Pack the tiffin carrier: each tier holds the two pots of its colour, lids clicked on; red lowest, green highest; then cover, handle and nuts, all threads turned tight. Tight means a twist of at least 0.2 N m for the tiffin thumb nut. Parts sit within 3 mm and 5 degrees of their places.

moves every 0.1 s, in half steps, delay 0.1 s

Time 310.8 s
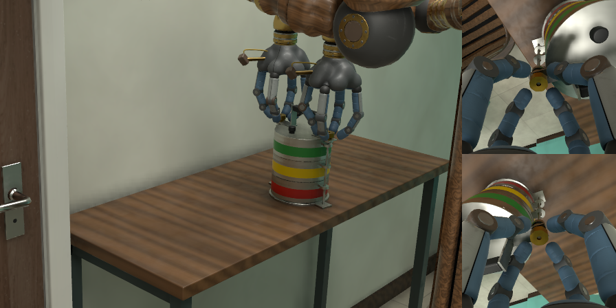C519 R535630722501600500544500590038t500471679i528500678m500529678r471500678e633567754 L562630687500600500410500543038t500529679i529500678m499471678r472500679e481527630

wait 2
R500498498500462502500 L500500496500464500500
R500498498500428502500t500501500i499500499m500499500r501500500e502488502 L500500496500430500500t500499500i499500500m500501500r501500500e502496502
R502498498500424500500t500503499i495500498m500496499r504500499 L500498498500424500500t500497499i496500499m500504499r505500498
R502498496500434500500t500502500i497500500m500499500r502500500 L500498498500434500500t500498500i499500500m500501500r502500500e504494502
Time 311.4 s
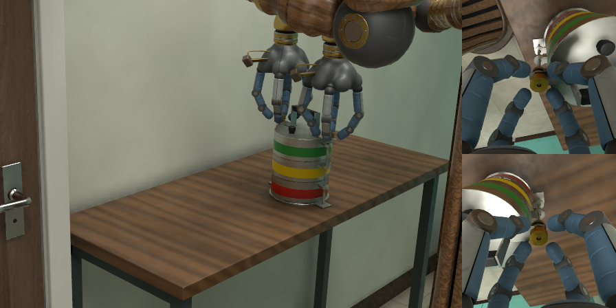C519 R535630722500600500518500598038t500471679i529500679m500529678r471500679e634566754 L562630687500600500402500518038t500529679i529500678m500471678r472500679e482526630

R500500496500460500500t500506500i493500500m500494500r506500500 L500500496500462500500t500494500i494500500m500506500r504500500
Rt500503501i497500501m500492501r504500501 L502498496500488500500t500497501i491500501m500508501r503500501
Rt500504500i495500500m500496500r504500500 Lt500496500i496500500m500504500r504500500
Rt500505500i495500500m500495500r505500500 L500498498t500495500i495500500m500505500r505500500
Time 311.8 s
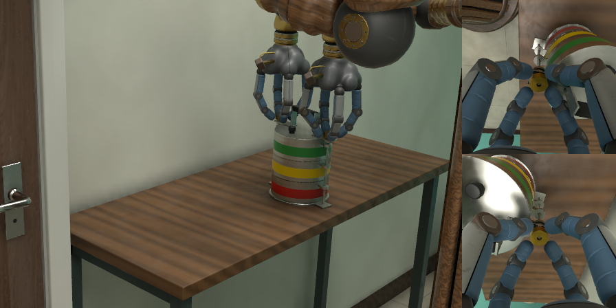C519 R535630722500600500486500599027t500477679i523500679m500524679r476500679e634564754 L562630687500600500401500486028t500524679i524500679m500476679r476500679e482525630

Rt500504498i494500497m500494497r506500497 Lt500498499i497500499m500503499r502500499
Rt500510494i485500491m500483491r516500491 Lt500492495i486500493m500514493r512500493
Rt500515490i477500485m500476485r522500486 Lt500487492i477500487m500522487r520500488
Rt500513492i479500487m500478487r520500488 Lt500486492i477500486m500523486r521500488
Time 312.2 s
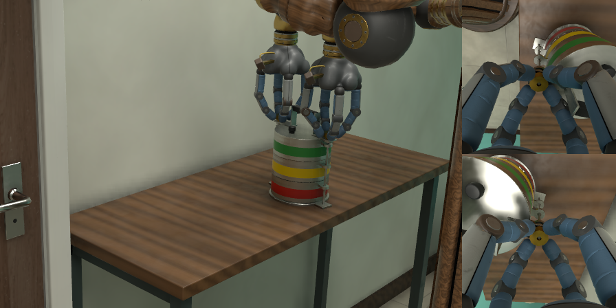C519 R535630722500600500486500599021t500479678i521500678m500520679r480500678e634564754 L562630687500600500401500486022t500521678i521500679m500479679r479500678e482525630

R500496496500506500500t500514492i478500487m500477486r521500488 L500498498500506500500t500485491i475500484m500525484r522500486
R500498496500514500500t500516490i475500484m501474483r524501485 L500500496500514500500t500483490i471500481m500528482r525500484
R502498496500524500500t500515491i476500485m501475485r523501486e500500500 L500498496500524500500t500481488i468500478m500531479r528500481
R502496496500532500500t500514492i478500487m502477486r521501487 L500498498500532500500t500482489i470499480m500529481r527500483
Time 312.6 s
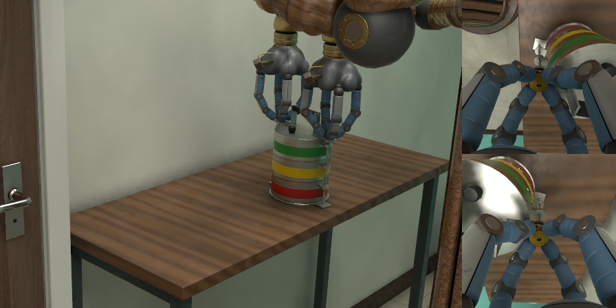C519 R535631722500600500491500600019t500480677i520500677m499519678r481499677e634565754 L562631687500600499400500491019t500519677i519501678m500481678r481500677e482525630

R500496496500536500500t500515492i477500486m502476485r522501486 L500498498502536500500t500487492i477499486m500522486r520500488
R500498496500540500500t500517490i473500483m502472482r526501484 L500498496502540500500t500485491i473499483m499526484r523500486e500502500
R500498496500540500500t500514492i478500487m502477486r521501487 L500498496500540500500t500482489i470499480m499529481r526500483
R502496498500536500500t500516491i475499485m502474484r524501485 L500498498500536500500t500487492i476499485m499523486r520500488
